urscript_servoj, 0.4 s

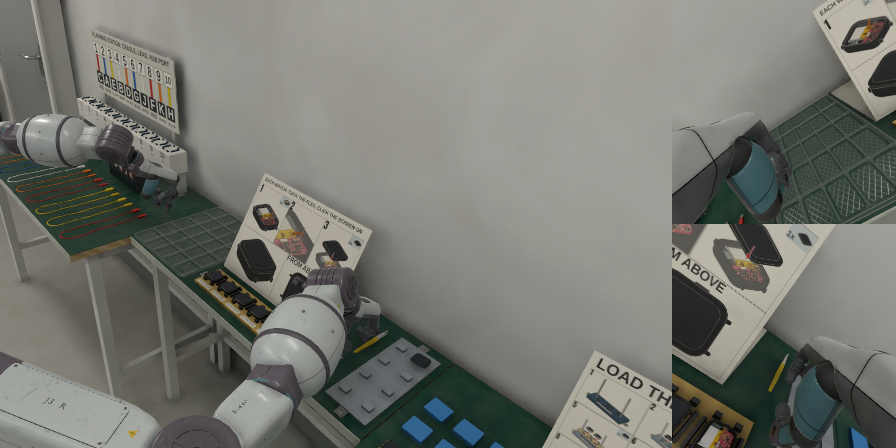R joints 109 51 -75 91 60 -61 30, 888 -285 46, 0 -5 -100, 98 20 -1, 22, tips 24 29 133, 25 88 136, 8 54 92. L joints 96 82 -59 123 58 -71 56, 668 431 117, 0 0 -100, -98 -21 0, 0, tips 30 -54 100, 26 -60 154, 8 -54 93. Torso joints 290. Base. Camera 302 -979 868, 51 71 -49, 83 -55 8
servoj([1.9012, 0.8973, -1.3084, 1.5909, 1.0456, -1.0660, 0.5321]) # right
rq_move(209) # right
set_thumb([0.024, 0.029, 0.133]) # right
set_index([0.025, 0.088, 0.136]) # right
set_middle([0.008, 0.054, 0.092]) # right
servoj([1.6758, 1.4381, -1.0332, 2.1486, 1.0071, -1.2338, 0.9757]) # left
rq_move(255) # left
set_thumb([0.030, -0.054, 0.100]) # left
set_index([0.026, -0.060, 0.154]) # left
set_middle([0.008, -0.054, 0.093]) # left
set_torso([0.290])
set_base([0.000, 0.000, 0.0000])

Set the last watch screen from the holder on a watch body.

servoj([1.9341, 0.8162, -1.3021, 1.2952, 1.1490, -0.9972, 0.2936]) # right
rq_move(208) # right
set_middle([0.009, 0.055, 0.092]) # right
servoj([1.6756, 1.4385, -1.0333, 2.1479, 1.0082, -1.2324, 0.9752]) # left
set_thumb([0.030, -0.055, 0.100]) # left
set_index([0.026, -0.059, 0.154]) # left
set_base([0.000, 0.000, 0.0002])
